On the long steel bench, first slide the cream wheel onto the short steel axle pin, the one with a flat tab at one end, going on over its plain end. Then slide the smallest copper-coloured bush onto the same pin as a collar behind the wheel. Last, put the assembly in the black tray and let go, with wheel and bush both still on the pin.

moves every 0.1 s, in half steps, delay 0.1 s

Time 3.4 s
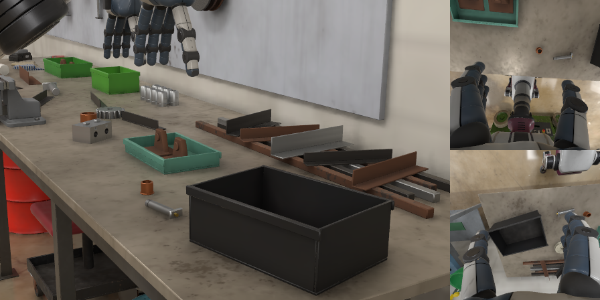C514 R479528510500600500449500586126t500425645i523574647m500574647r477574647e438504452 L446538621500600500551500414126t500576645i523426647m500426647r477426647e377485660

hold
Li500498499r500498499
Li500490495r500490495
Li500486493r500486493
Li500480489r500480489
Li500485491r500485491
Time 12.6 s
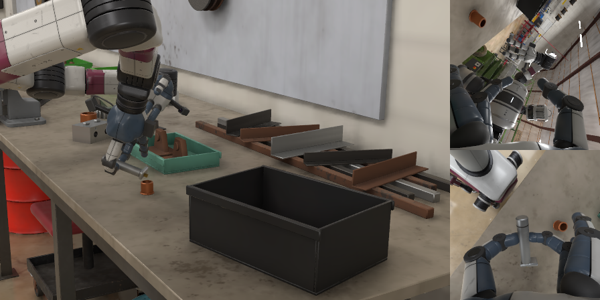C514 R445590579473592529527478594010t500483628i523583643m500512630r477589640e463507489 L456568641495505400555416494043t500531645i523397629m500471646r477397629e384559674

R502440551526478514500 L501500494
R502440551526478514500 L500500486
R501442553526478514500e514532512 L499502471
R501446555528480515500e516534525 L497502457
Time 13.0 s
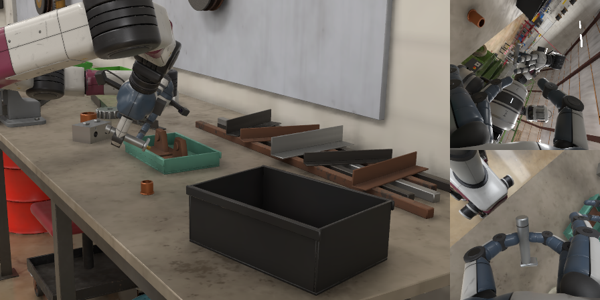C514 R445577590458581540515463592010t500483628i523580645m500512630r477587641e464511489 L456568639495505400555416494043t500531645i523397629m500471646r477397629e383560674

R501454555526480514500i500498500r500502499 L498504453
R501460555524480514500 L499504457500502500500
R501472545518486511500 L499502467
R501486531513492506500 L500500476
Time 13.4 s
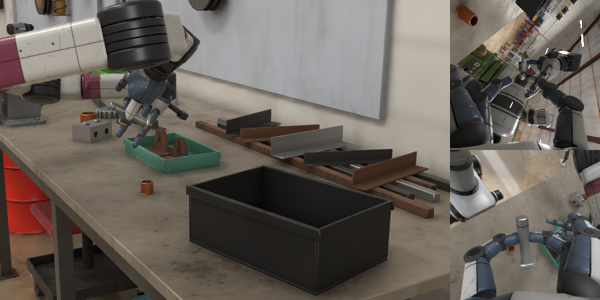C514 R445567602444569546506448585010t500483628i523577645m500512630r477588641e468517495 L456569629494505400554416493043t500531645i523397629m500470646r477397629e381563675

R500494514508496503500 L498500488
hold
hold
hold
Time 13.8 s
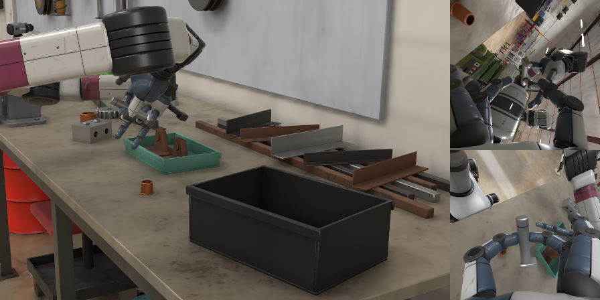C514 R445566605441565547505445583010t500483628i523577645m500512630r477589640e469520499 L456569627494505400554416493043t500531645i523397629m500470646r477397629e380564675

L500500490t500499500m500501500
L498502477t500492498i500502502m500511498r500502502
L497502459t500496500i500500501m500503500r500500501
L497504447498500500500t500492498i500501501m500510498r500501501e496528489
L497504443t500484496i500504503m500521493r500504503e498530486
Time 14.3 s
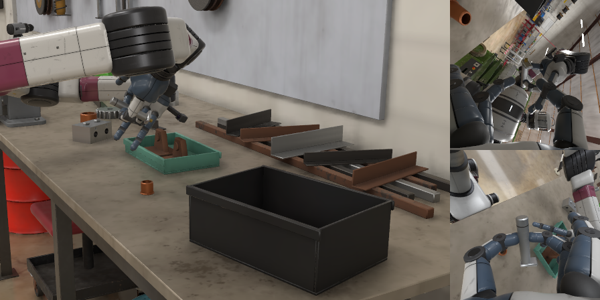C514 R445566605441565547505445583010t500483628i523577645m500512630r477589640e469520498 L455569622494505400554416493033t500527644i523398630m500476646r477398629e379565675

L499502447t500500501i500499499m500498501r500500499
L499502459r500496497
L497502469t500501502i500495496m500496504r500495495
L498502477t500501501m500502501r500496496
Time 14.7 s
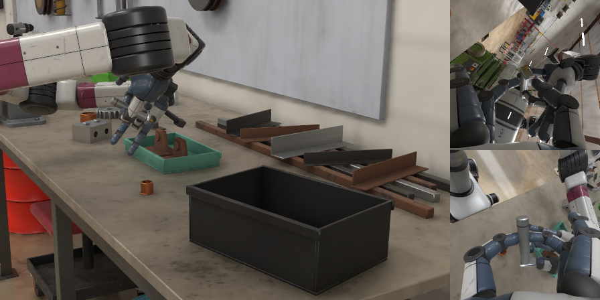C514 R445566604441565547505445583010t500483628i523577645m500511630r477589640e468519498 L455569612494504400554416493024t500522644i523401632m500481645r477402633e379569673

L498500486
Lt500501500m500505500
L500500498m500505500
Lm500505500
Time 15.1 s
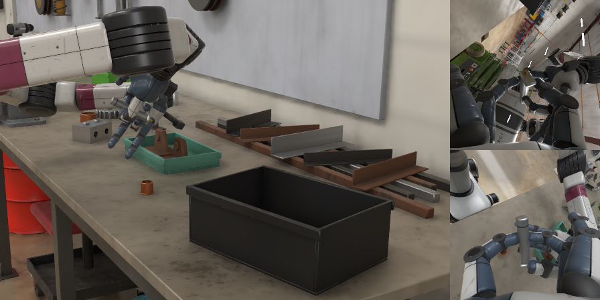C514 R445566604441565547505445583010t500483628i523577645m500511630r477589640e468519498 L455570608494504400554416494023t500523645i523398629m500483646r477398629e379570673

Lm500505500
Lt500499500m500501500
Lt500493498i500501501m500509496r500502502
Lt500484494i500503503m500522489r500504504
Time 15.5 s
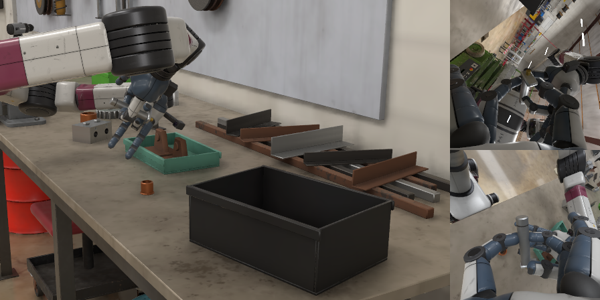C514 R445566604441565548505445583010t500483628i523577645m500512630r477589640e468519498 L455570608494504400554416494019t500524645i523398629m500487647r477398629e379570673

Lt500476490i500506505m500533480r500506505
Lt500477489i500507506m500534478r500506505
Li500506505m500535478r500506505
Lt500478490i500506505r500506505
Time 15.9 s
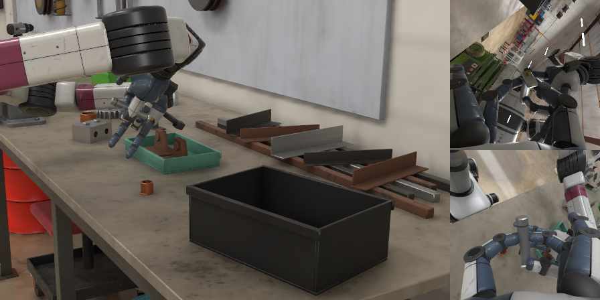C514 R445566605441565547505445583010t500483628i523577645m500512630r477589640e468519499 L455570608494504400554416493011t500518643i523402634m500489645r477403634e379570673

Li500506505r500507505
Rt500511494m500480488
Rt500507502i500504499m500484496r500502498
Rt500488516i500510495m500508515r500506495 Li500501501r500504502
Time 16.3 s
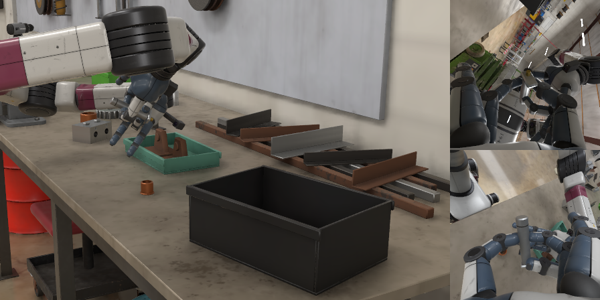C514 R445566605441565547505445583010t500483628i523577645m500512630r477589640e468519499 L455570608494504400554416493011t500518643i523410639m500489645r477410639e379570673

Rt500459520i500518490m500542519r500511492
Rt500445513i500518489m500558512r500511492 Lt500480491r500505503
Rt500456504i500515489r500509493 Lm500536477r500505503
Rt500471497i500509493
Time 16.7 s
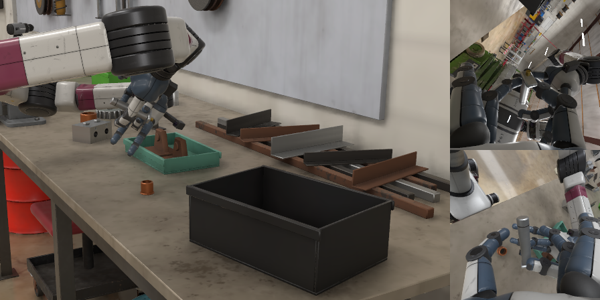C514 R445566604441565547505445583074t500453649i523594636m500545650r477598633e468519498 L455570608494504400554416493011t500517643i523411640m500489646r477414642e379570673

Rm500512497
Rt500494498i500504496
R502498500t500498499i500503498
R507492495i500502498
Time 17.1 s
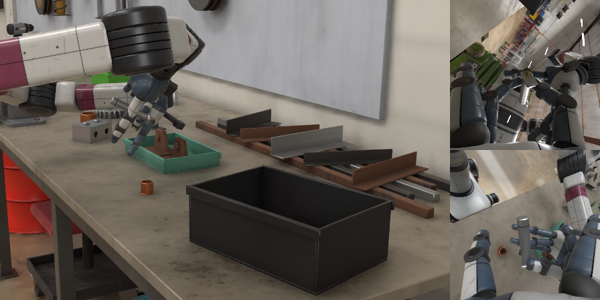C514 R445566604441565547505445583126t500425646i523601631m500572647r477602630e468519498 L455570608494504400554416493011t500517643i523411640m500489646r477418644e379570673

R514484488
R532470477496508501500i500501499
R548456467493516503500 L500498500
R561452461489526504500 L507492505499498506500
